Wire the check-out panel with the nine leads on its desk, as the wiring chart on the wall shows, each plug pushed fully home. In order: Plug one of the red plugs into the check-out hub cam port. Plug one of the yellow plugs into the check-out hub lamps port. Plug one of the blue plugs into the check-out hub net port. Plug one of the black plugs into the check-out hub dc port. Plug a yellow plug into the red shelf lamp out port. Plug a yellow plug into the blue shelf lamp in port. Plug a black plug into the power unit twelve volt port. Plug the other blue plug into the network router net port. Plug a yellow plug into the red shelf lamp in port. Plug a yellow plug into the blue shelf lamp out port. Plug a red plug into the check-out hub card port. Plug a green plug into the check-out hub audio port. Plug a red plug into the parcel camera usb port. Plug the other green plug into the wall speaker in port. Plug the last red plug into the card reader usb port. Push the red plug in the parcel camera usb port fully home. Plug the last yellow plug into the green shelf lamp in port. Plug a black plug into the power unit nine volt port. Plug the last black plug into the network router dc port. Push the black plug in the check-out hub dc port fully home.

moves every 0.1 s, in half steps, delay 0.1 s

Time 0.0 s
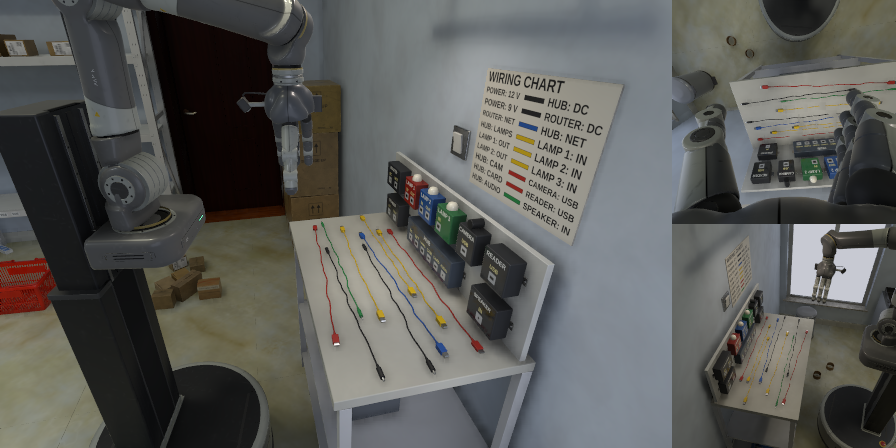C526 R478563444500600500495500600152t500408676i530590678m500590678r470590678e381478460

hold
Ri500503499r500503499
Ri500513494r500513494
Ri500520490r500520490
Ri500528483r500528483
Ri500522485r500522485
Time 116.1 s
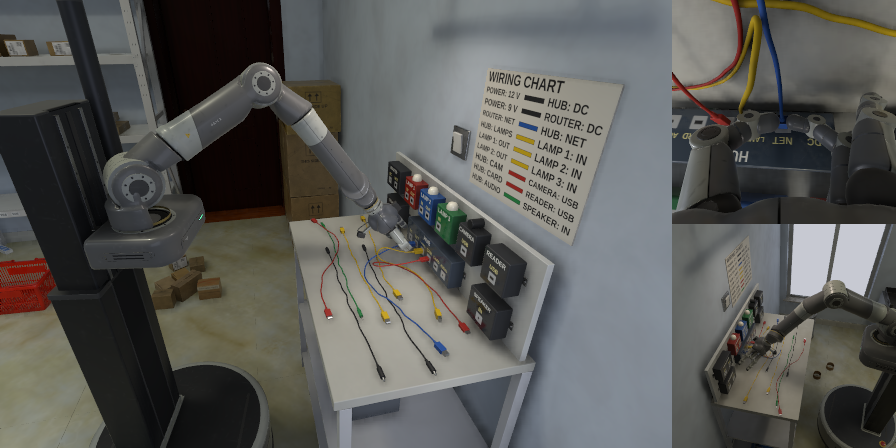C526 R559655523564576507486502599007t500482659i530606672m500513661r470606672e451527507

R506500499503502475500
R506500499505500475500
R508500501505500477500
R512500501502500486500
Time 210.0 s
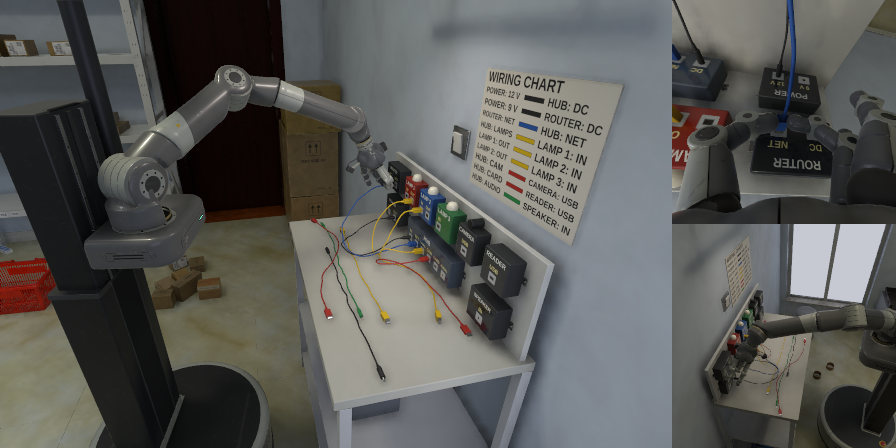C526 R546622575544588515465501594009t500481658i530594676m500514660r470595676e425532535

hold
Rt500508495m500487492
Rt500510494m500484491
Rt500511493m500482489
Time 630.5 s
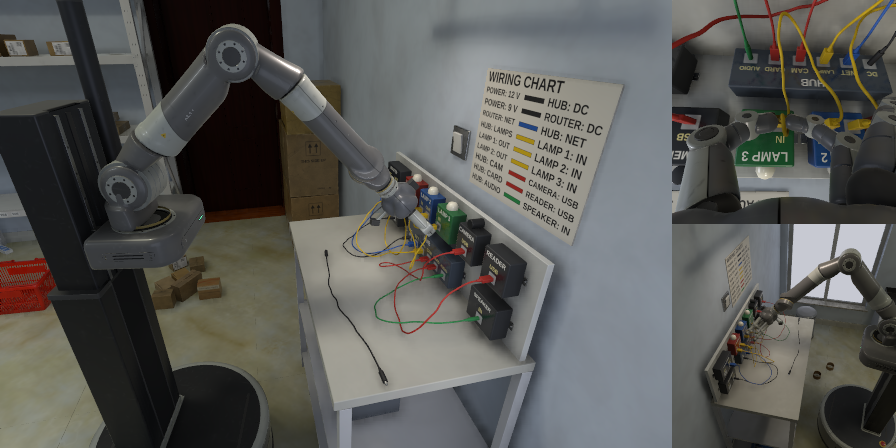C526 R566623491567572517477498597008t500480659i530622659m500511661r470623659e448506464

R506500503506502479500
R510500503506502479500
R512500503
R515498504501502494500
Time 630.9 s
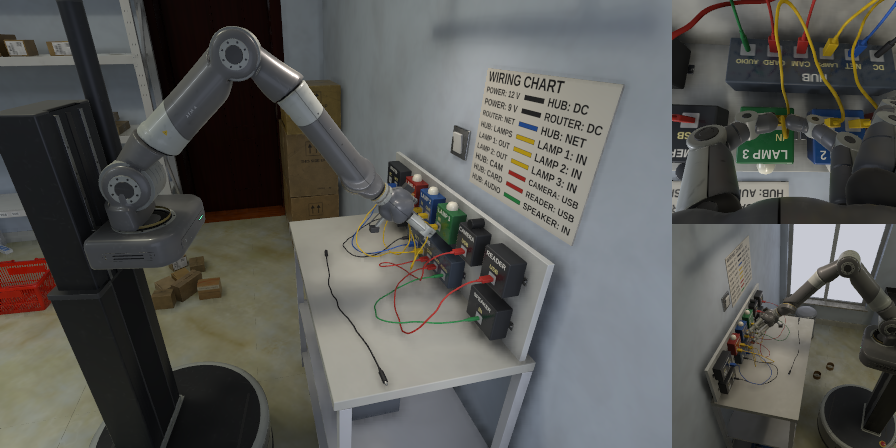C526 R566623492576562519477498597008t500480659i530622659m500511661r470623659e448507470

R519498506i500505495r500503497
R521498506
R523496507
R521498506500500500500i500505495
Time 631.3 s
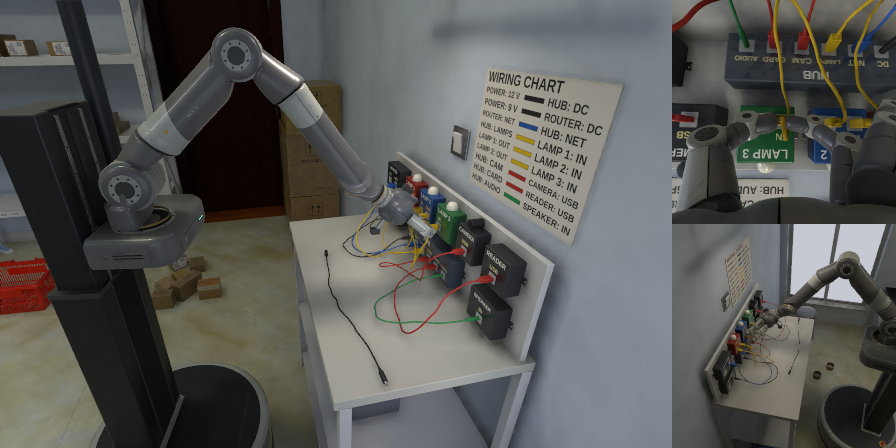C526 R567623492577560519477498597008t500480658i530624658m500512661r470625657e449508472

hold
hold
R517498506
hold
R513498505
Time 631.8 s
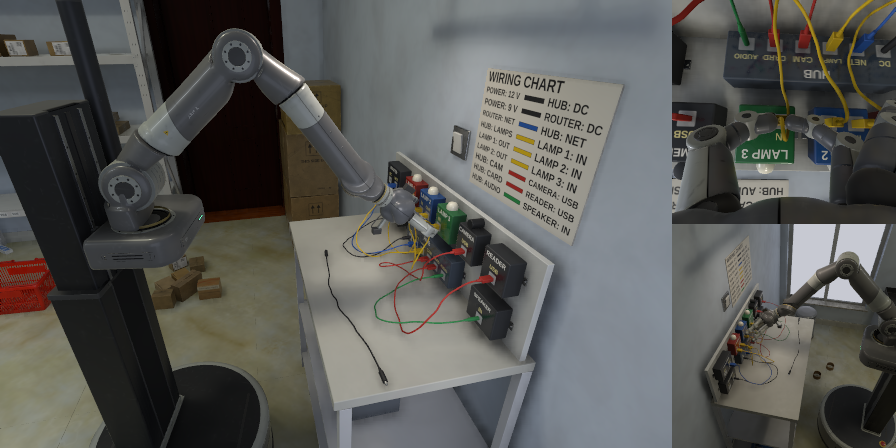C526 R568623492577561519477499597008t500480658i530626656m500511661r470626656e449508472

R504500502
R500500498
R498500498
R496500498
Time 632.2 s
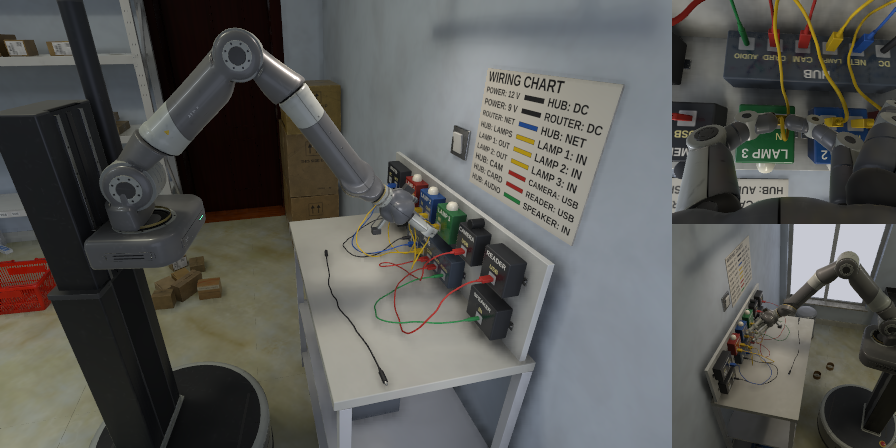C526 R568623492577560519477499597008t500480658i530626656m500511661r470626656e449507472

R498500498
hold
hold
hold
hold
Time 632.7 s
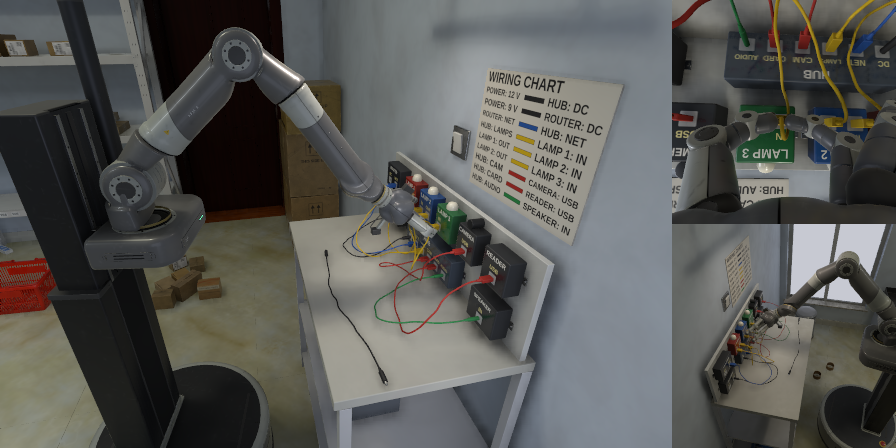C526 R567623492577560519477499597008t500480659i530626656m500511661r470626656e449507472

hold
R498500498
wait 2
R504500500
R510498503
R515498504
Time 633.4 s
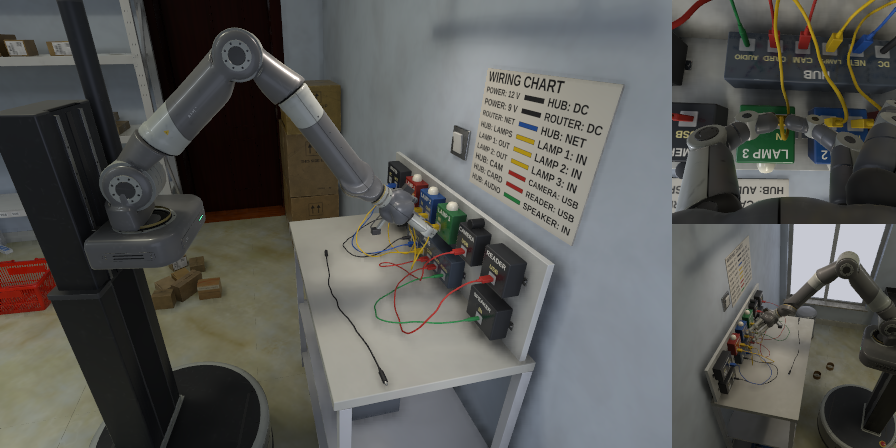C526 R567623492577560519477499597008t500480659i530626656m500511661r470626656e449507472

R519498508
R521498508
R523498509
hold
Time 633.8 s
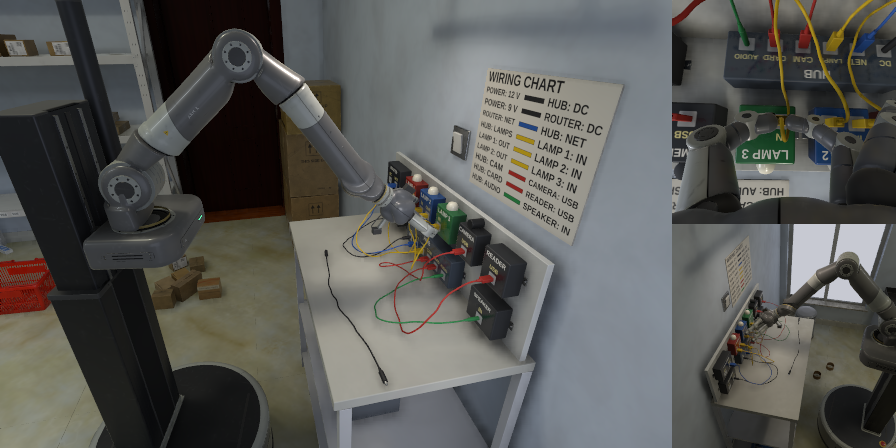C526 R568623492577561519477499597008t500480658i530626656m500512660r470626656e449508472

hold
hold
R510498503
R502498500
R498500498
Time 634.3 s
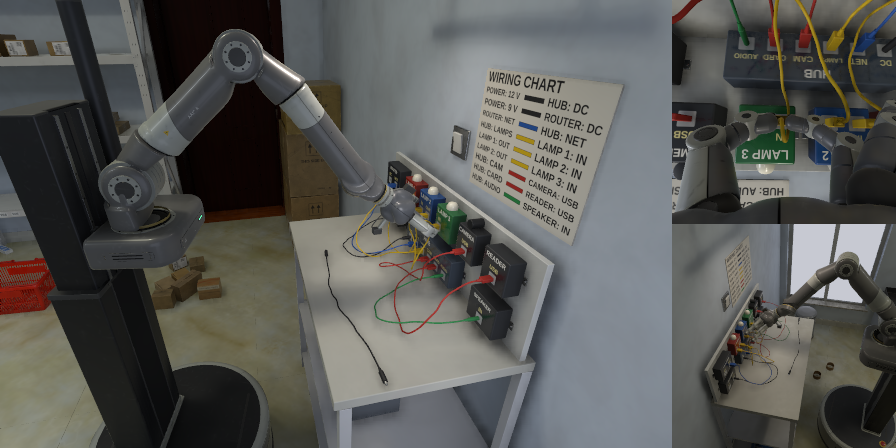C526 R568623492577560519477499597008t500480658i530626656m500512660r470626656e449508472

R496500498
R498500498
hold
hold
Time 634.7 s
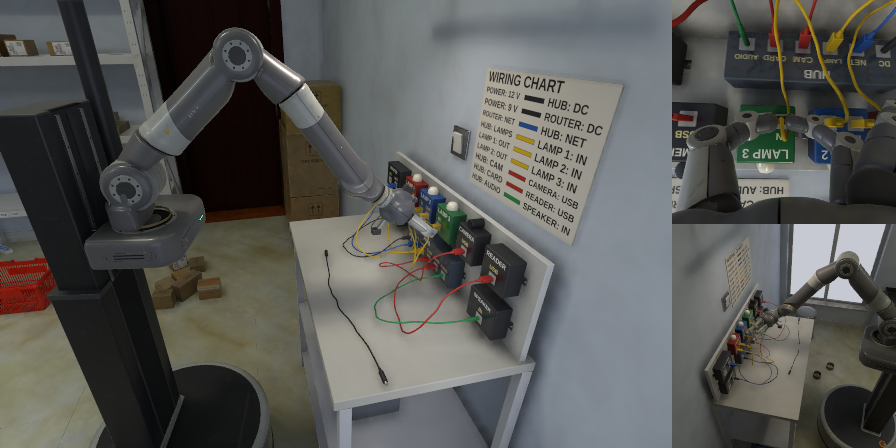C526 R568623492578560519477499597008t500480659i530626656m500511661r470626656e449507472

hold
Rt500503499i500499500m500498497r500499501
Rt500494499m500514498
Rt500490500i500501499m500519498
